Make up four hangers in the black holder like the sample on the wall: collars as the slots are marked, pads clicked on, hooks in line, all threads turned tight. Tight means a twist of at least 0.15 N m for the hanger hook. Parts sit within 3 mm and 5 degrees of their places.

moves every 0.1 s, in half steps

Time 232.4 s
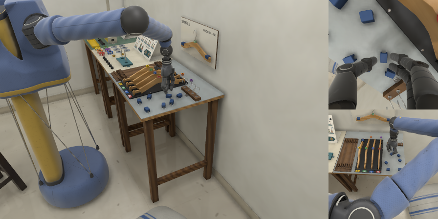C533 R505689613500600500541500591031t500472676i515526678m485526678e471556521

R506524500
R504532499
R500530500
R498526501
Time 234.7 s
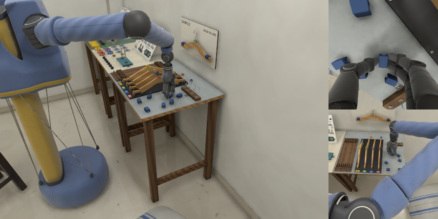C533 R506698613500600500541500591020t500479676i515521678m485521678e473561523

R498496501t500519491i500485494m500485494
R498482501t500518492
R496468501t500518493i500485495m500484495
R496456501
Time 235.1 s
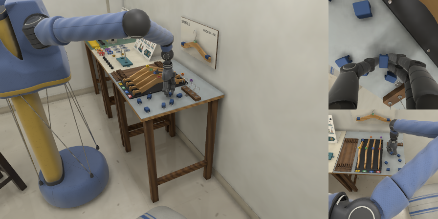C533 R506694613500600500541500591018t500480676i515521678m485521678e472560523

R496446501
R499428509500496500500e493466498
R501416523500492500500e496454514
R503422552497486499500
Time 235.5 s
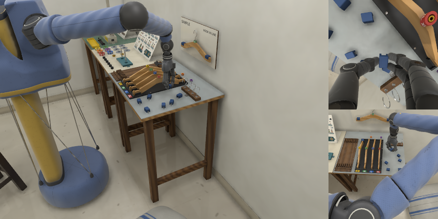C533 R507679616500600500537499593018t500480676i515521678m485520678e470552522

R505440577497478497500
R505466595497472497500
R507488603499468496500e524486597
R506502606499468496500
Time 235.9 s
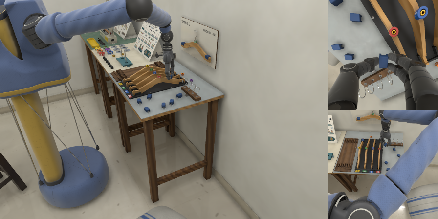C533 R509673636503600499516500599018t500480676i515521678m485520678e475546539

R505504604501468496500
R505504604501468496500
R505502604501466496500e512502593
R505504604501466496500e508500594
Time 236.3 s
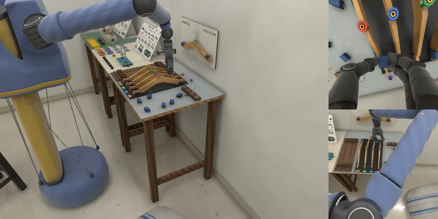C533 R510675659505600500492501600018t500480676i515521678m485520678e478546561

R506506606503468495500e506506593
R506506606503468495500e502506594
R506506601503468495500
R506512595503470495500
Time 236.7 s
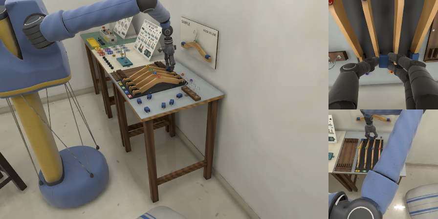C533 R513677681508600502468500595018t500480676i515521678m485520678e479546581

R505522583503474495500
R503530558503482495500
R501530534503490497500
R497518511
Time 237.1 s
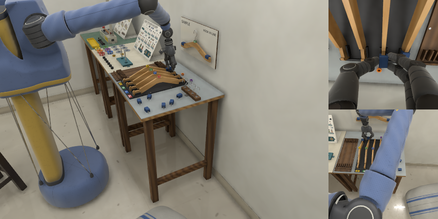C533 R514684692509600504457500590018t500480676i515521678m485520678e479551593

hold
hold
hold
R500502500502500499500e500502500
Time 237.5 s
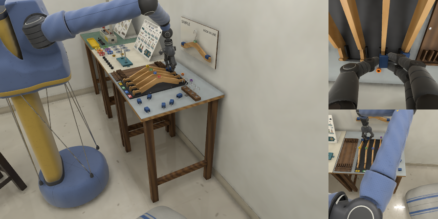C533 R513684692509599505457499590018t500480676i515521678m485520678e479552593

R501506497504498499500e502506493
R499508496
R497510497
R496514499
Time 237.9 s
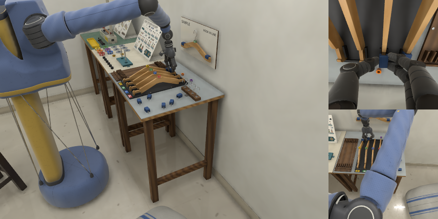C533 R514686692510599507457498590018t500480676i515521678m485520678e479552592

R496514501
R498514501
R498512501
R496508499
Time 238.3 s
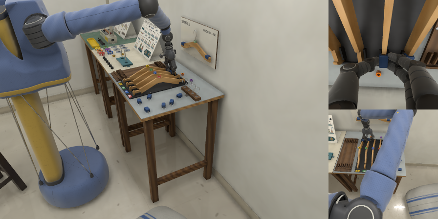C533 R514690692510599507457498590018t500480676i515521678m485520678e479555592

R493502498
R496502499496500508500
R499504503494500513500
R501510504494500513500t500517493m500484493
